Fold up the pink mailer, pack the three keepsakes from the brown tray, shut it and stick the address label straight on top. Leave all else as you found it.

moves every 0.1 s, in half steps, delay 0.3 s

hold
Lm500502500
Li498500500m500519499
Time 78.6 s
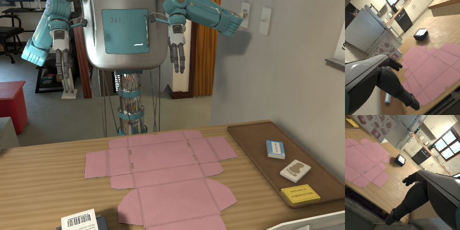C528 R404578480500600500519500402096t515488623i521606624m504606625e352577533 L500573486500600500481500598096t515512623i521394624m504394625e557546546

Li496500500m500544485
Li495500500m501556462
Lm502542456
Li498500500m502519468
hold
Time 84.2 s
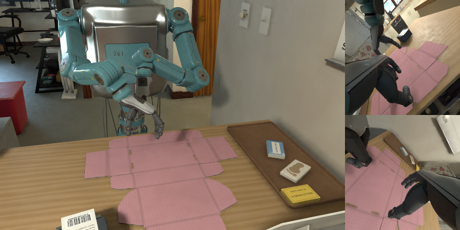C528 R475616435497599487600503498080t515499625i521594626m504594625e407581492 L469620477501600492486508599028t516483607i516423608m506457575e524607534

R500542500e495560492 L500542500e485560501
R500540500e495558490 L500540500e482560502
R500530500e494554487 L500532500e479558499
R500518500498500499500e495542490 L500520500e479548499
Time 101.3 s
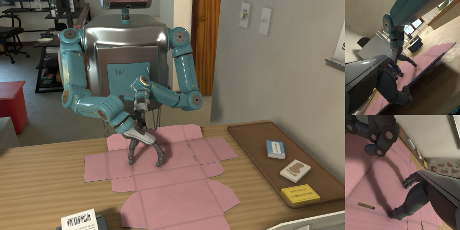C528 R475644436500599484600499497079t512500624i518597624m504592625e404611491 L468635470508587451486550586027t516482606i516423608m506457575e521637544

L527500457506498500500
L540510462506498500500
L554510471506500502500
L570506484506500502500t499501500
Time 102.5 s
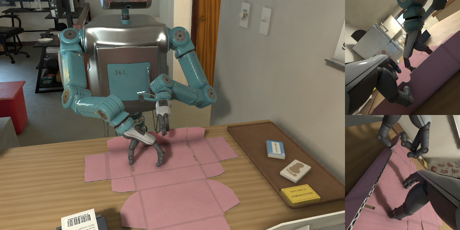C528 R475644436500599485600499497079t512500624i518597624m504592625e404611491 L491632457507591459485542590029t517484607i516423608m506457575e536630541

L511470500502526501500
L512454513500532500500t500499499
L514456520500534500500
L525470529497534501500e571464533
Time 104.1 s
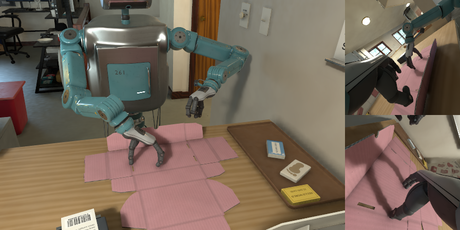C528 R475644436500599485600499497079t512500624i518597624m504592625e404611491 L518623475476589461548546575028t516483606i516423608m506457575e577589574

hold
L501504496
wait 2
L490532520
L481558538
L487566523500504500500
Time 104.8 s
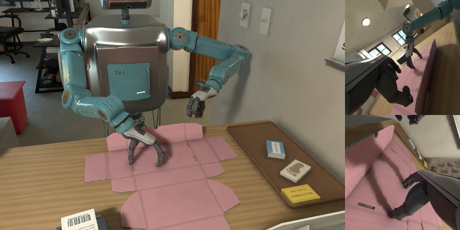C528 R475644436500599485600499497079t512500624i518597624m504592625e404611491 L518623475476589461548546575028t516483606i516423608m506457575e577589574

L501558492500506500500
L509538465502510501500
L510512450502512501500
L509492442500512500500
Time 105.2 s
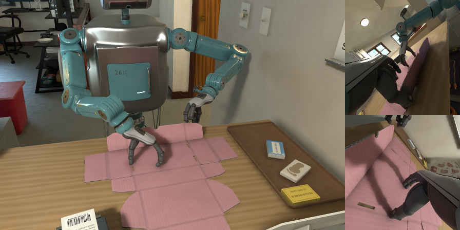C528 R475644436500599485600499497079t512500624i518597624m504592625e404611491 L516634480475589462549546574028t516483606i516423608m506457575e577589577

L506484440501514498500
L490480441500518500500
L473482447500520500500
L457486460500522500500
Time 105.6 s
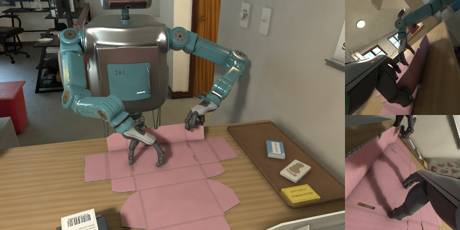C528 R475644436500599485600499497079t512500624i518597624m504592625e404611491 L518635471472589464555545570028t516483607i516423608m506457575e575595569

L447490476500522500500
L441496493500522500500
L440502507500520500500
L445508515500518500500
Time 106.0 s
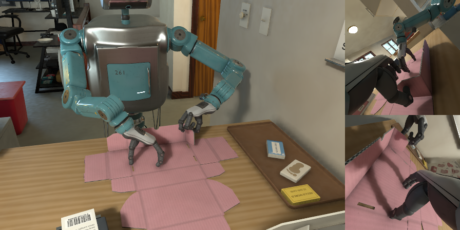C528 R475644436500599485600499497079t512500624i518597624m504592625e404611491 L511631462467589469566546560028t516483607i516423608m506457575e570602557

L449516521502518501500e492508488
L456522526502514501500t501500500
L468514522500510500500
L496476499500506500500
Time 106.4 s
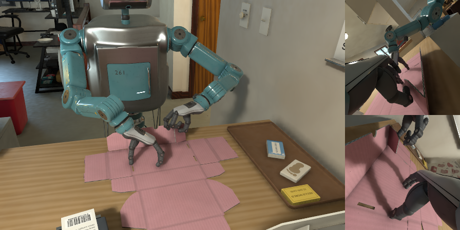C528 R475644436500599485600499497079t512500624i518597624m504592625e404611491 L498632464463589474574546550028t516483607i516423608m506457575e566606550

L526436471
L542424456500500496500
L548436452497498490500
L555468450492496482500
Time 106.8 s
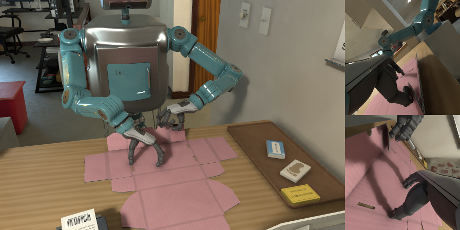C528 R475644436500599485600499497079t512500624i518597624m504592625e404611491 L494629467461589476577545545028t516483607i516423608m506457575e566606549

L560502448489496472500
L561520446487496467500
L562526444485494466500
L566532446486494469500
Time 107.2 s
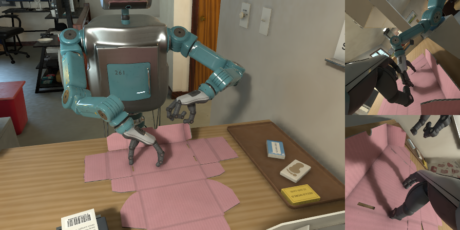C528 R475644436500599485600499497079t512500624i518597624m504592625e404611491 L505619457471591472581539544028t516483607i516423608m506457575e566600543

L567540446487496473500
L568552445488496481500
L569560443489496485500
L571566443491496490500
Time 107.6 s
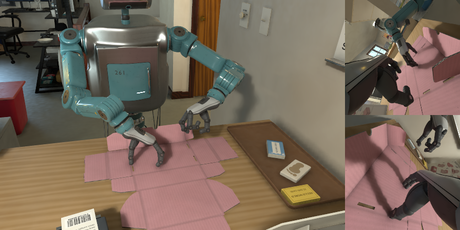C528 R475644436500599485600499497079t512500624i518597624m504592625e404611491 L520624446493592462586525544028t516483607i516423608m506457575e565598539

L565564448492498493500
L541544466495498496500
L516518485497498497500
hold
